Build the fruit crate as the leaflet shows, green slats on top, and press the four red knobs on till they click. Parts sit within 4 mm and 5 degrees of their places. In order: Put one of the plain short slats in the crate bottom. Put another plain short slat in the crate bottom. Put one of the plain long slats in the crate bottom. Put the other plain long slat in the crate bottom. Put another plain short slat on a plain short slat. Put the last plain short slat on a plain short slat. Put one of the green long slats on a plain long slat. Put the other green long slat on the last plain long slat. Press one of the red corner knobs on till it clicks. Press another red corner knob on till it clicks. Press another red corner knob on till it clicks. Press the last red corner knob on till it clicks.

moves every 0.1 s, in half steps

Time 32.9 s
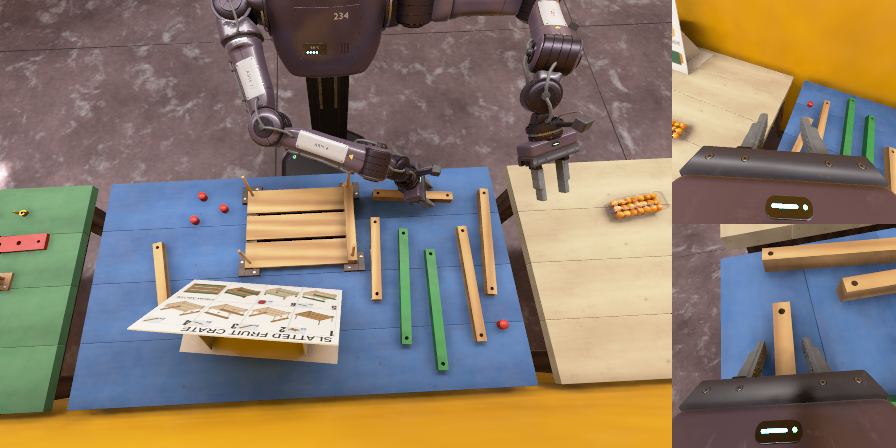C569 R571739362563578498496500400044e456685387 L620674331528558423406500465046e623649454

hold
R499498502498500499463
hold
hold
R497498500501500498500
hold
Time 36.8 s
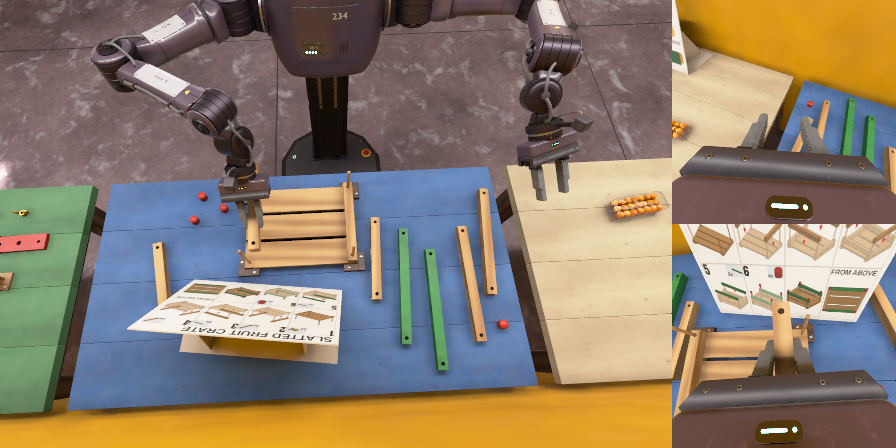C569 R447701324507578438401501490025e378648403 L620673331529558423406500465046e623649454

R478500492499506502500
R487500497499504502500
R491500498
hold
hold
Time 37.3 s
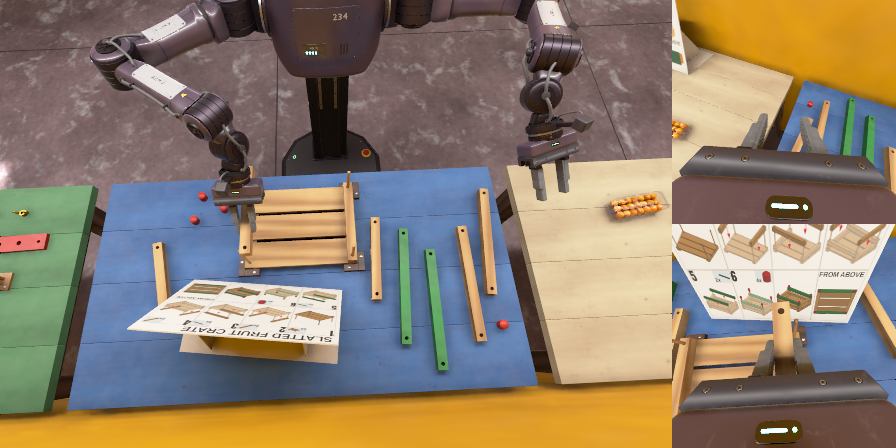C569 R443701321503578437400500495025e377648404 L620673331528558423406500465046e623649454

R497498503
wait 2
R487498502501502498500
R475500502
R471504504
R476506503
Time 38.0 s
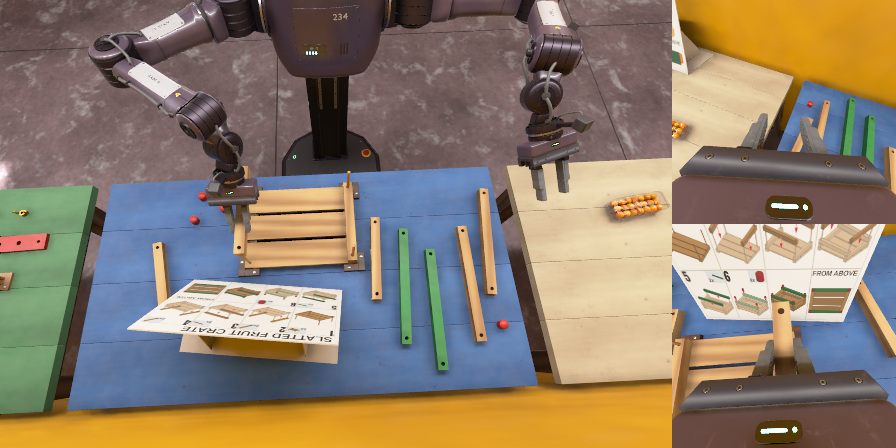C569 R438702321503578438400501496025e375648407 L620673331528558423406500465046e623649454

R486508504
R495512503
R499516502
R499516502
hold
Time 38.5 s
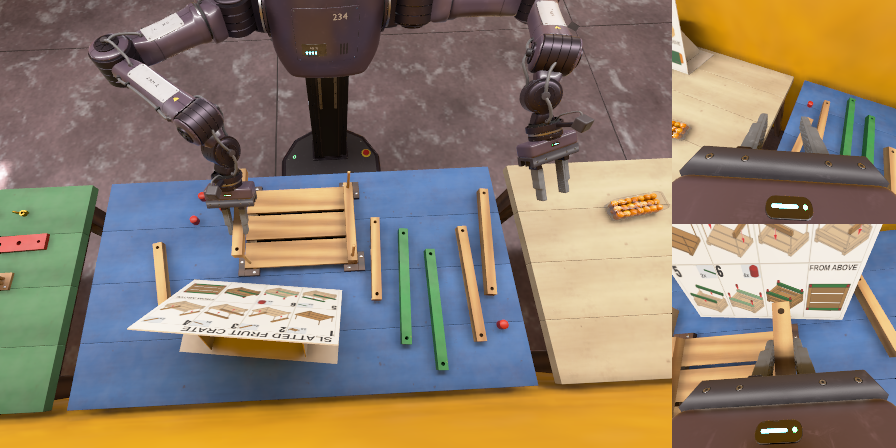C569 R437706321503578438400501496025e374650408 L620674331529558423406500465046e623649454

hold
hold
R500518503
R500538503
R499552502
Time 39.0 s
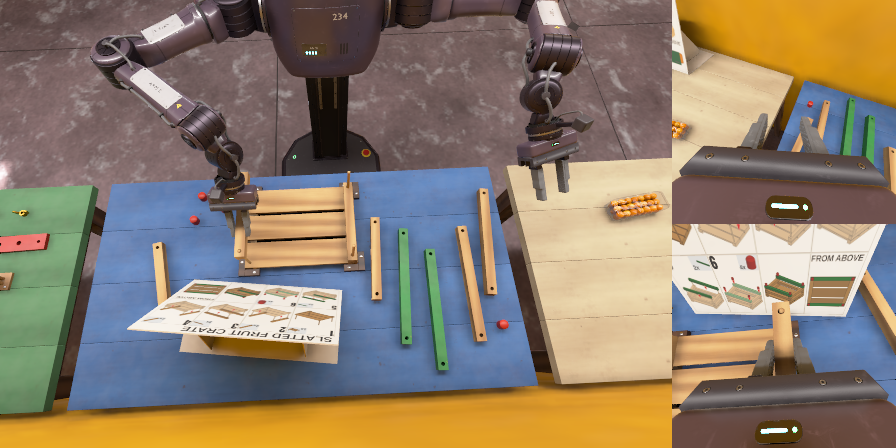C569 R437712322503578438400501496025e374652408 L620673331529558423406500465046e623649454

R499558502
R500564503
R499562504
R497556503
R497548503e505512497
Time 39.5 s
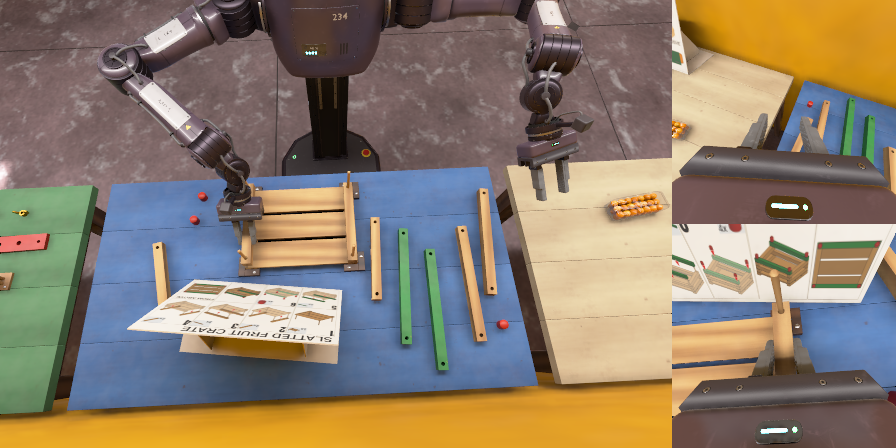C569 R437729322503578438400501496025e374657409 L620673331528558423406500465046e623649454

R500534503e504508495
R500522503498500499521e503504497
R499510502
R499500502
hold
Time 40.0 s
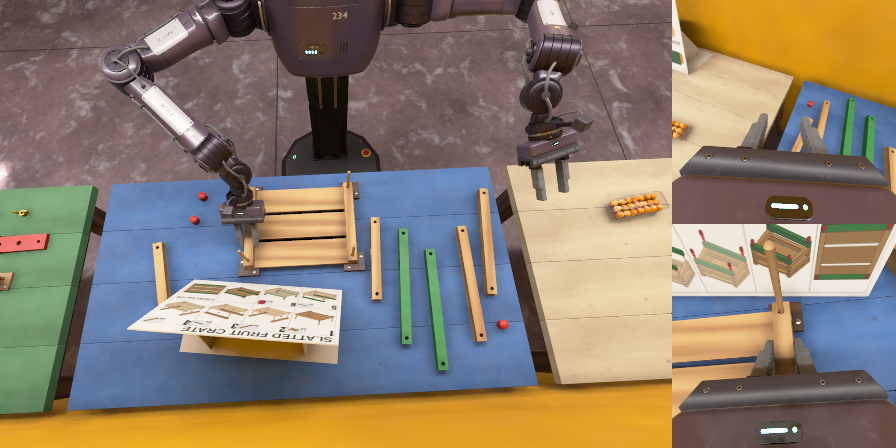C569 R437733322504578437400501496035e374658408 L620673331529558423406500465046e623649454

hold
hold
hold
hold
R499480502 L493514496500504500506
R494460500500502500500 L486536488502510501500
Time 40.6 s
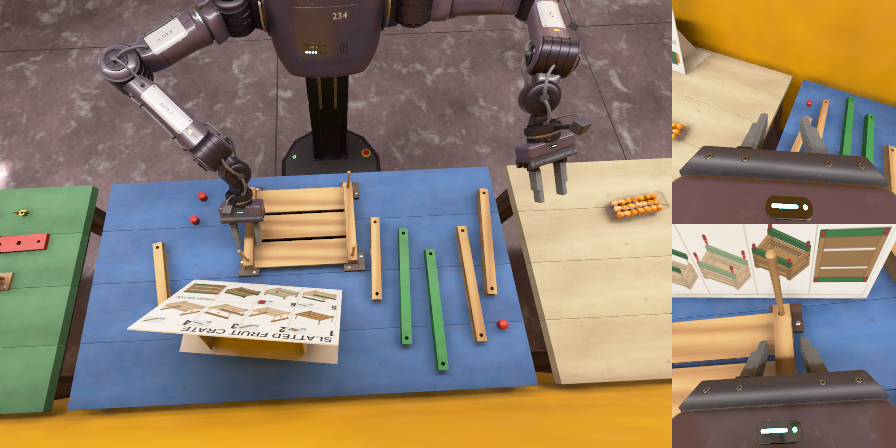C569 R437730321504578437400501496046e374658409 L619676330527558423405500467046e623649454

R479442500496506502500 L484558481503516500500
R459432499490508502500 L479572475503520500500
R440430499489512501500 L476580472504522501500
R430430499486514501500 L474584472504522501500
R426430498485514503500 L472588471504524501500
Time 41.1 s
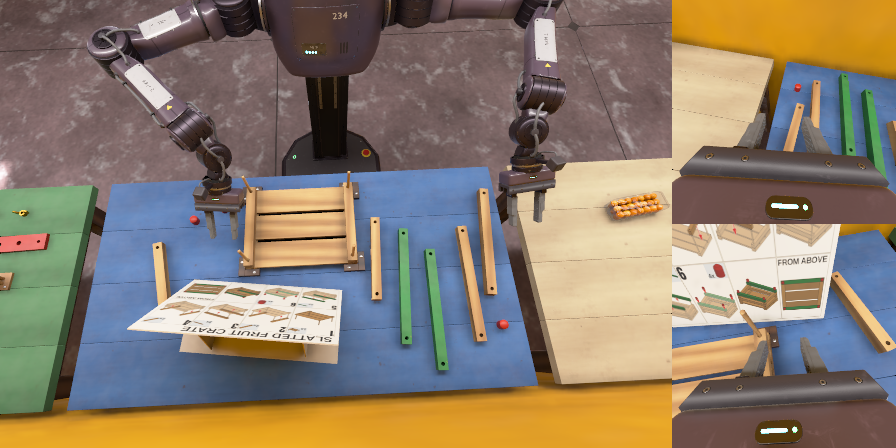C569 R423712321495571430400500506046e368653417 L613698322511562422401500486052e623650451

R427430496485516503500 L473588470503524500500e495496456
R429432497487516502500 L475588471503522500500e492496451
R429430497487514502500 L476586472503522500500e490500447
R430434499486514501500 L481584476503518500500
R438438500486514501500 L486576480502512501500
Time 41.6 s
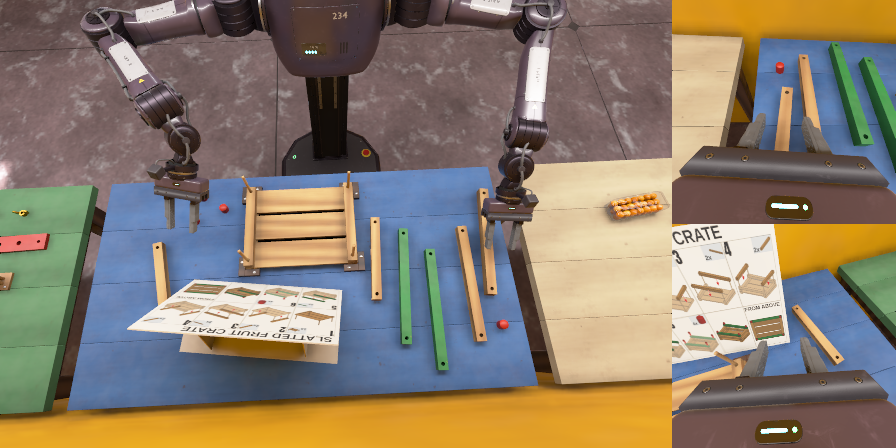C569 R405695320485562423402500519046e364651429 L607720315497564423400501504052e621650439

R452452501490510502500 L492558488502506501500
R466466500493508502500 L496538492
R482484500 L498520496
R493494502 L500508500
hold
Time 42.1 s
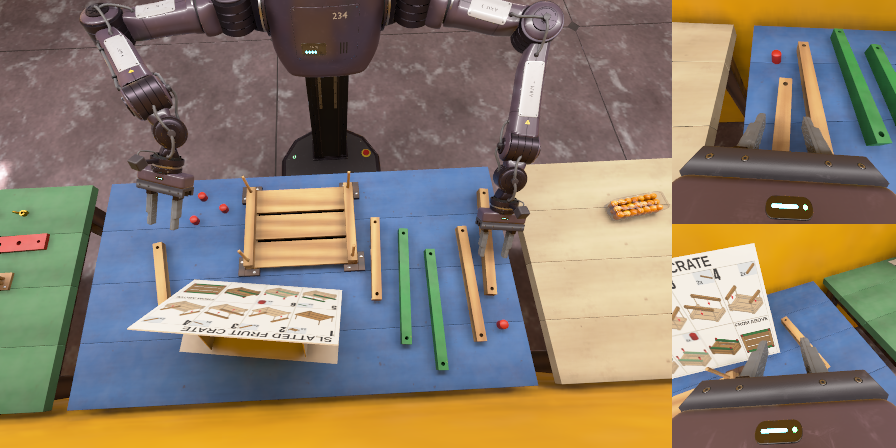C569 R397687319479558421403500525046e363650433 L606730312495565424400500507052e619652434

hold
L500498503500502500500
hold
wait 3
R502498501
R503500503 L500498503
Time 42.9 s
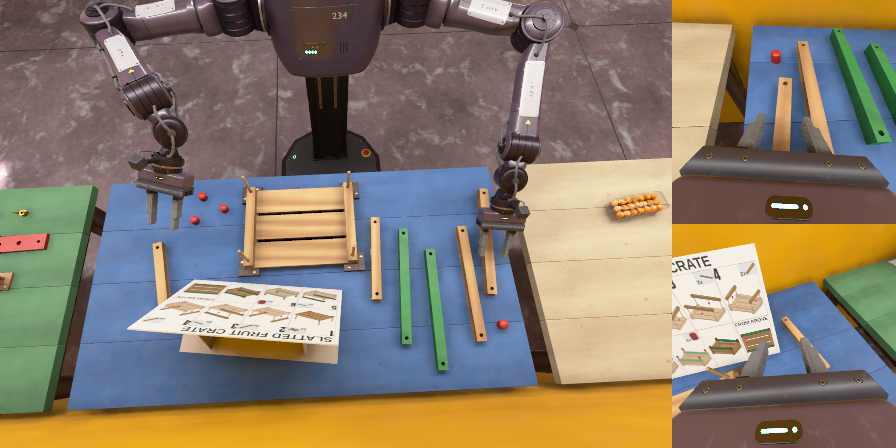C569 R397687320479558421403500525046e363650433 L606730312494565424400500508052e619652434

hold
hold
hold
L500510500
L500522497
L500526497
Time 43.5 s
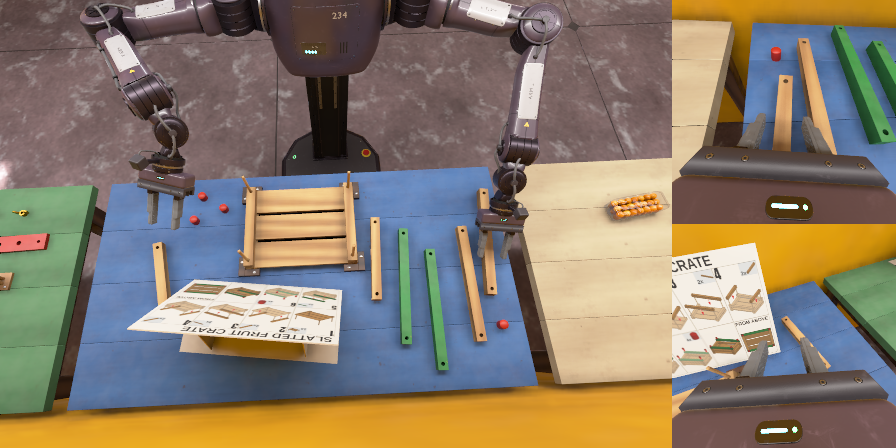C569 R397687320479558421403500525046e363650433 L607732312494565424400500508052e619653432

L500522497
L498522499
L500518497497498500500
L500510500
L499500502500500500500
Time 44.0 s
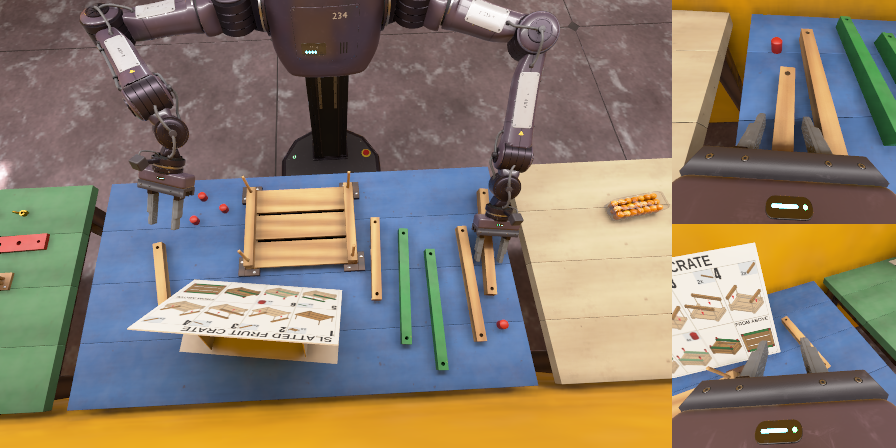C569 R397687320479558421403500525046e363650433 L607738311495564423400500507052e618655430

hold
L500498503500500500460
L502498501500500500460
L502498501500500500460
hold
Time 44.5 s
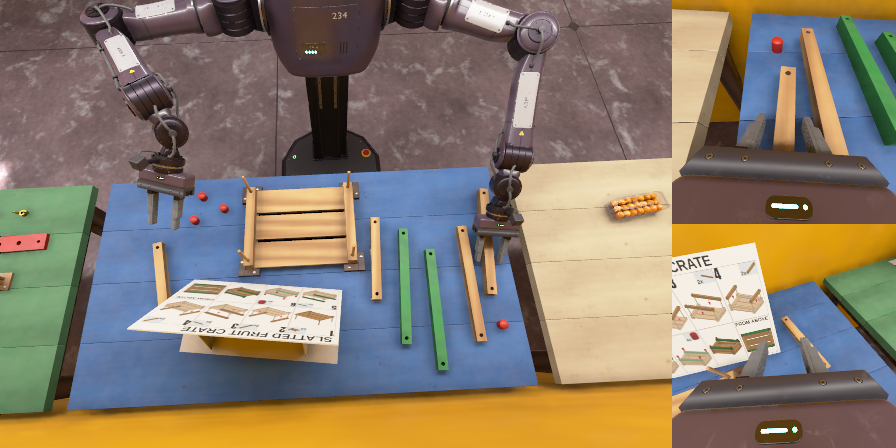C569 R397687320479558421403500525046e363650433 L607739311494565424400500507052e618655429

hold
L497498503500500500461
hold
hold
hold
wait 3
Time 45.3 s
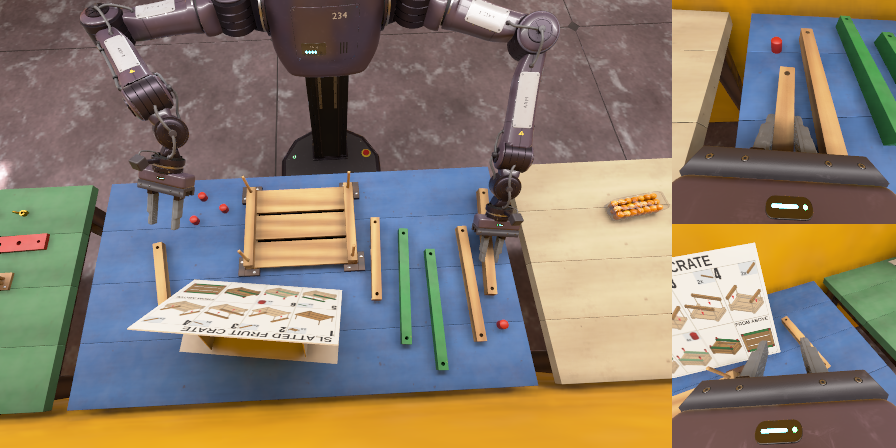C569 R397687320479558421403500525046e363650433 L607738311494565424400500507025e618655429

L497476503
L490452505500504500500
L463438513500512500500
L434438525500520500500
L416440531500524500500
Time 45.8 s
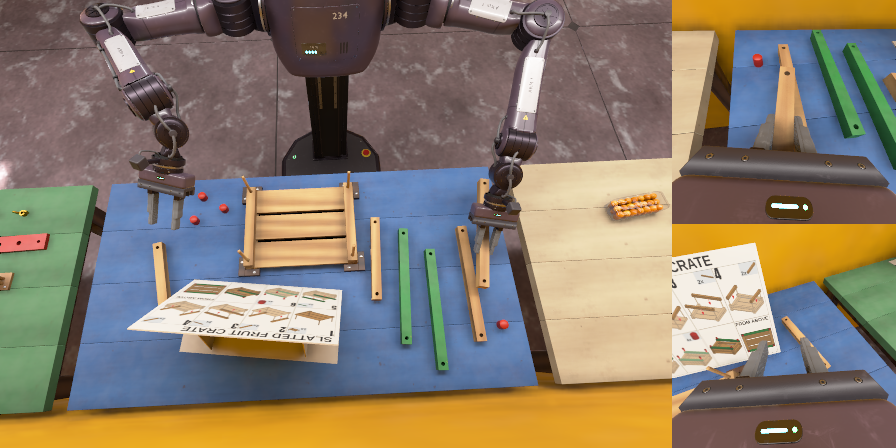C569 R397687320479558421403500525046e363650433 L596725314486564425402500518025e620652435

Re502500494 L408446535500528500500e504484517
R499498502 L405448535500528500500e502482513
L405450535500528500500
L402452535500530500500
L401456534500530500500
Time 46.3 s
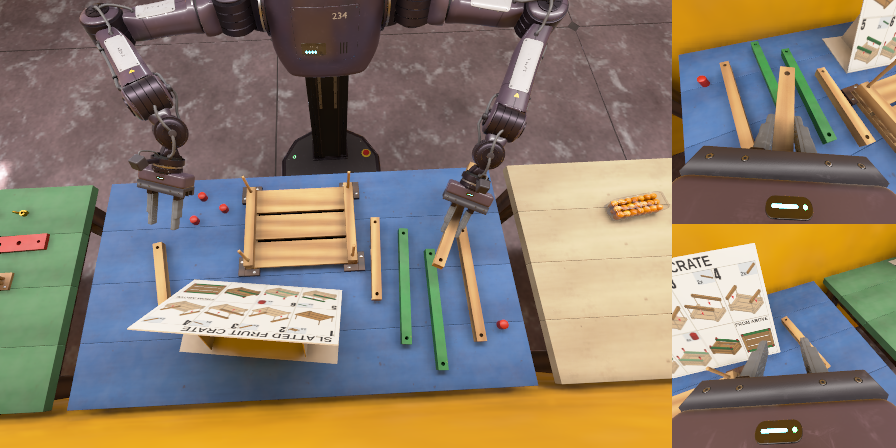C569 R397687320479558421403500525046e363650433 L573713323469564430409500541025e621649440

L398460534500530500500
L396466533500530500500
L396470533502530501500
L395474531500530500500e487482463
L395480529500528500500
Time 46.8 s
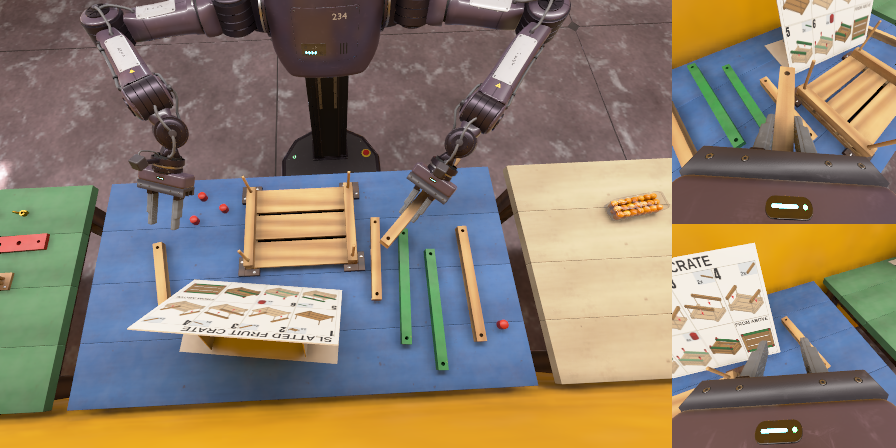C569 R397687320479558421403500525046e363650433 L541704332449564443426501567025e619646434

L393484530500528500500
L393488530500530500500
L393490530500530500500
L395492529500528500500
L393494530500528500500e461484435
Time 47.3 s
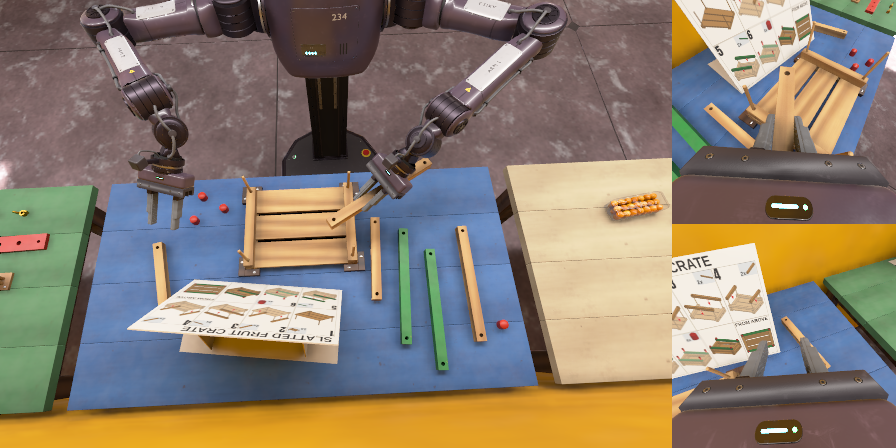C569 R397687319479558421403500525046e363651433 L511702340436565459447501585025e612642419

L395492531500528500500e455484436
L396494533500528500500e451488437
L395496534500528500500e441488437
L396494533500528500500
L398496534500528500500
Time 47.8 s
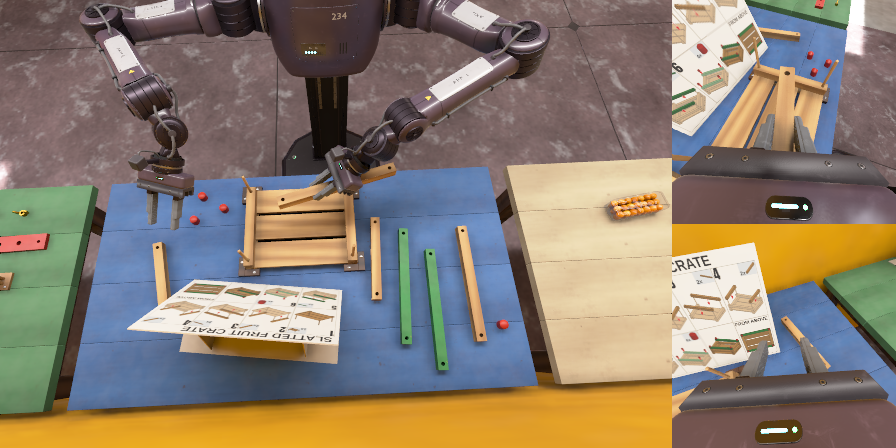C569 R397687320479558421403500525046e363650433 L481701348427565478472500596025e598638402

L399498535499526502500
L405498535499526502500
L412498533500524500500
L437496525502518501500
L462496517500510500500
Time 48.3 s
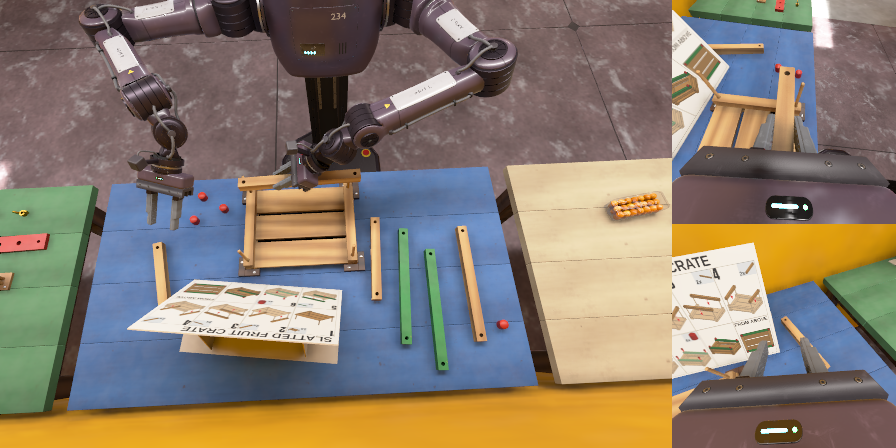C569 R397688319480558421403500525046e363650433 L458701356424565495493500600025e580639390

L481498510500506500500
L490498505
L496498505500502500500
hold
hold
L502498501
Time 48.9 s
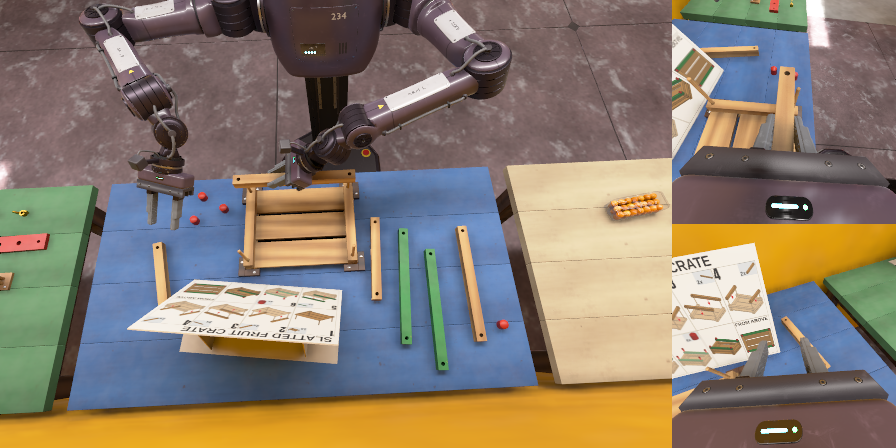C569 R397687319480558421403500525046e363650433 L455701356424565496495500600025e577639389

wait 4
L505498504
L506500502
hold
L503498503
hold
hold
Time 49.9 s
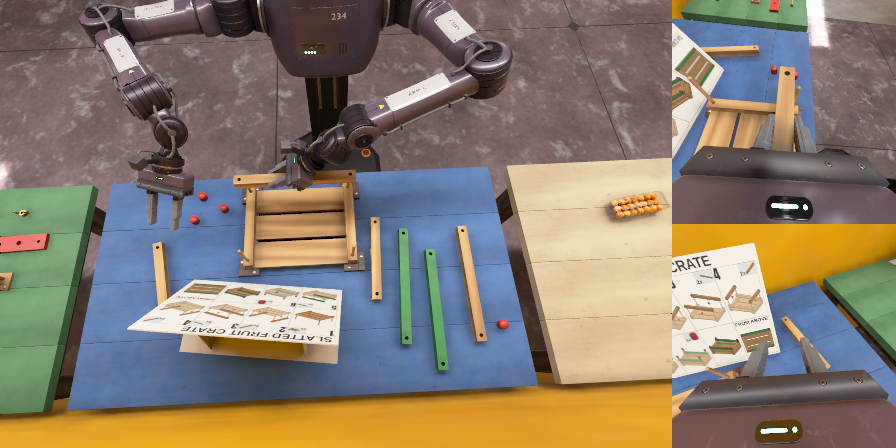C569 R397687319480558421403500525046e363650433 L455701356424565496495500600025e577639389

L501500514
L501500524e502494501
L500500528499500502500
L501500527
L500502521
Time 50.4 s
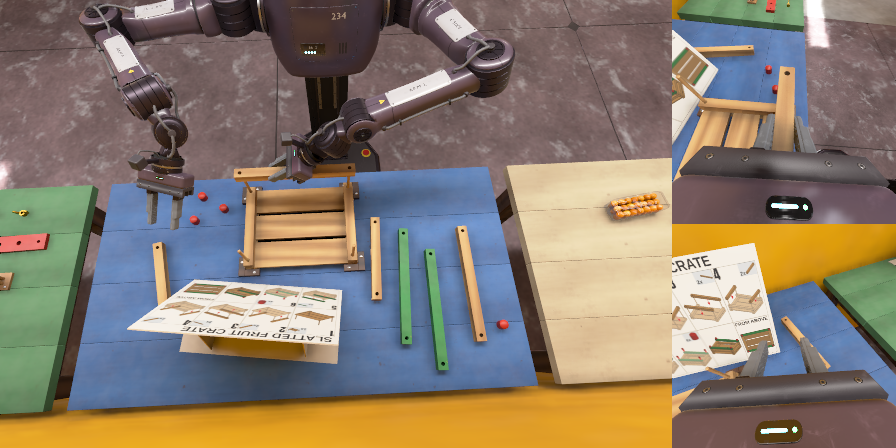C569 R397687320480558421403500525046e363650433 L455701362424564496495500600025e578638390

L501506514
L502510507
L503510503
L502512501
L502514501
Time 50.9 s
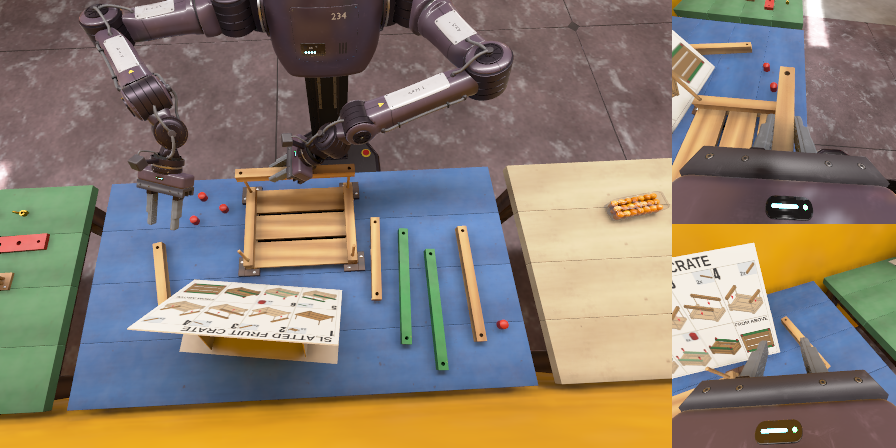C569 R397687319480558421403500525046e363650433 L455705363424564496495500600025e578640389

L503508503
hold
hold
L502516501
L502536501
L502552504
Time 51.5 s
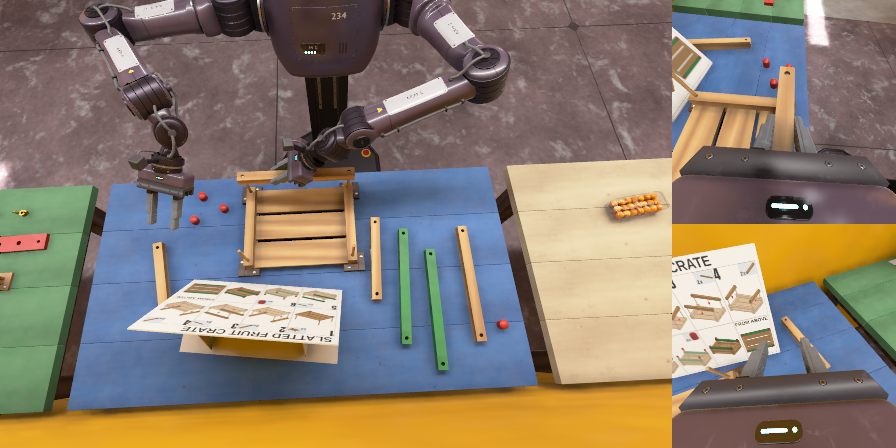C569 R397687320480558421403500525046e363650433 L455710363424564496495500600025e577643389

L503558503
L502558501
L502552501
L502538504500500500500
L503524503500500500521
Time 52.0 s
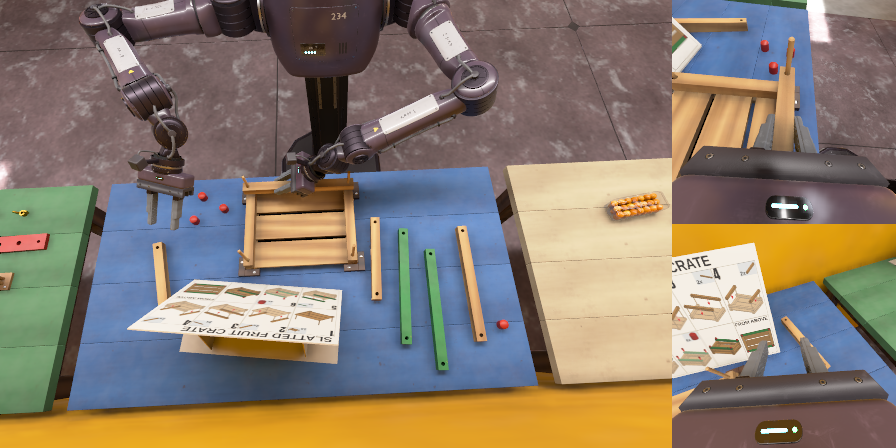C569 R397687319480558421403500525046e363650433 L455724363424564496495500600025e575651387

L503510503
hold
hold
hold
hold
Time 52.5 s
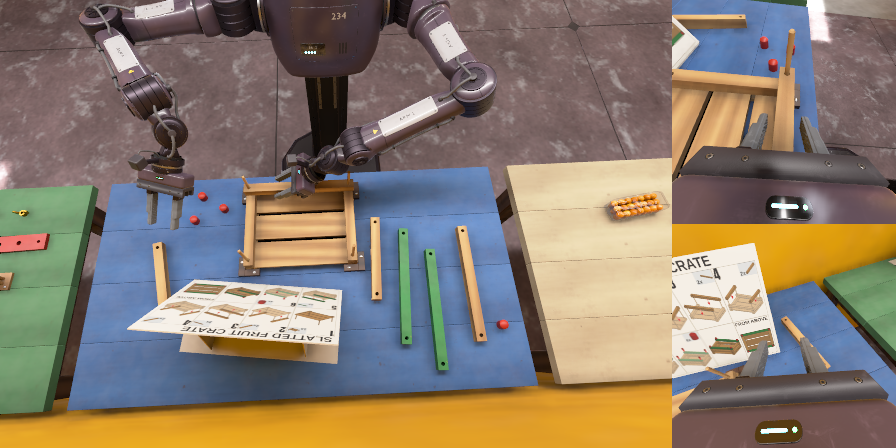C569 R397687320480558421403500525046e363650433 L455726363424564496495500600046e575652387

hold
hold
L503478503500500500506
L510458498
L534448487500494500500e528466513
L562448476500488500500
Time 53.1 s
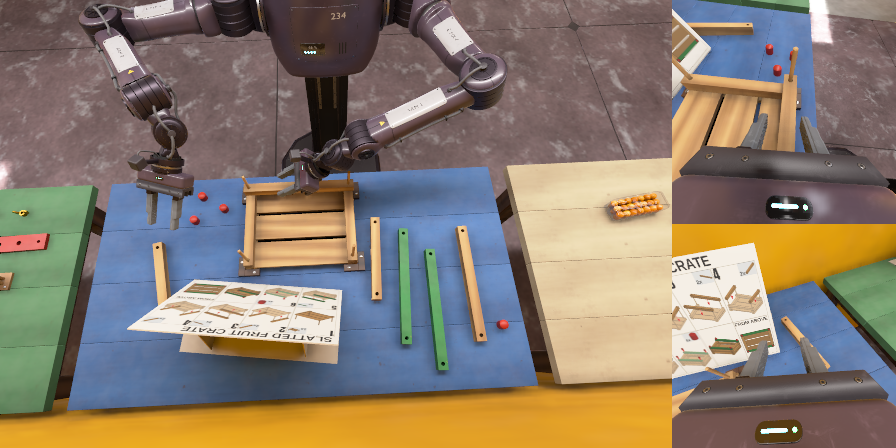C569 R397687319480558421403500525046e363650433 L460717361424565494492500600052e579647389

L580454468499486502500
L588466461500482500500
L590476453500478500500
L589484447500474500500
L589494444500472500500
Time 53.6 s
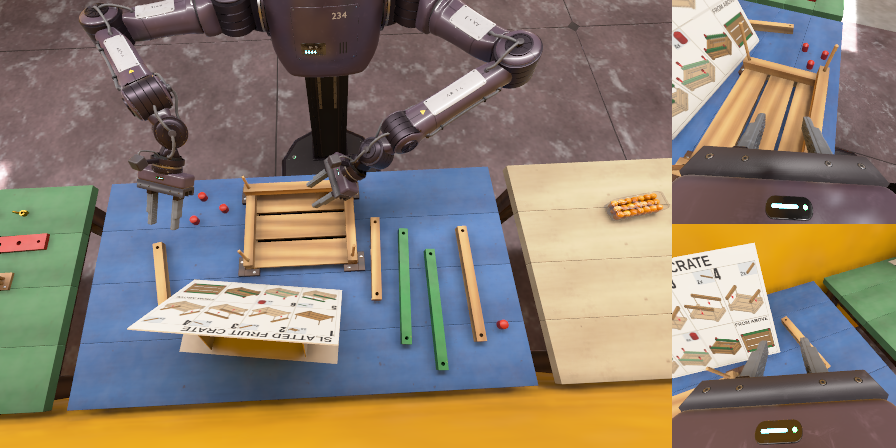C569 R397687319480558421403500525046e363650433 L484710348427564478472500596052e596643400

L587500440500468500500e537498534
L587504437500466500500
L587504437500468500500
L589504439500468500500
L590502437500466500500
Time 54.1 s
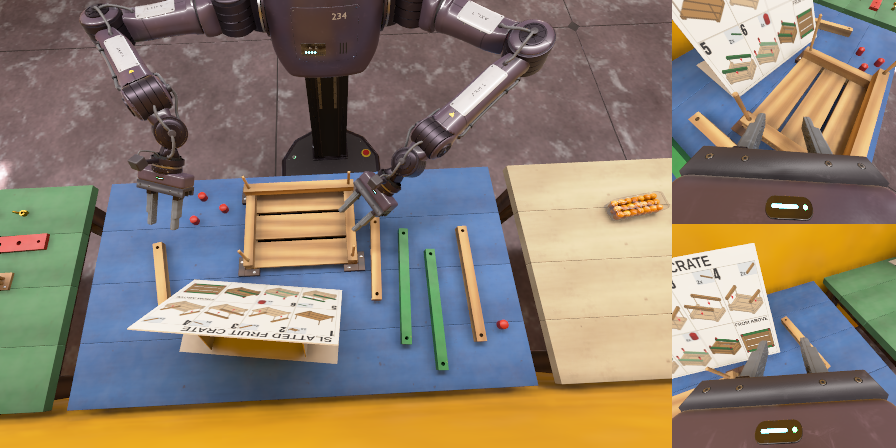C569 R397687319480558421403500525046e363650433 L508711330437564457443500582052e605644409

L590502440500466500500
L590504440498466499500
L587504440498466499500e506500508
L589502439500466500500e502500501
L590502440500468500500e500502500
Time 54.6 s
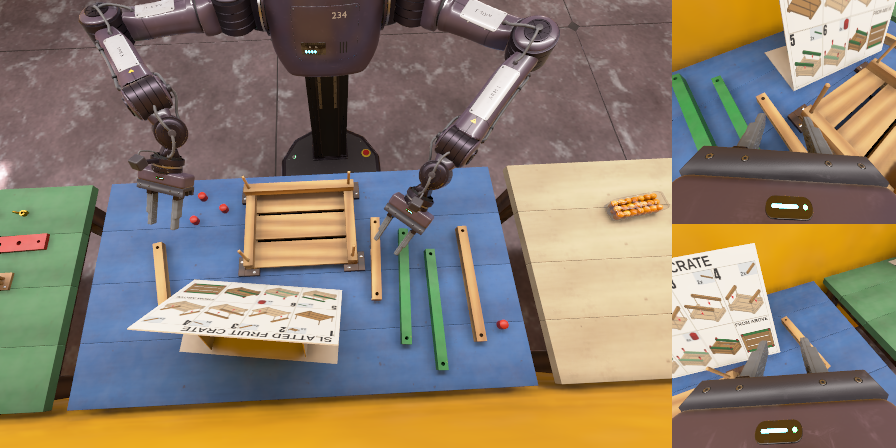C569 R397687320480558421403500525046e363650433 L533712312454564439420500560052e609645413

L592504441500468500500
L590502440500466500500
L589502442500466500500
L590502443498466499500
L592504444498466499500
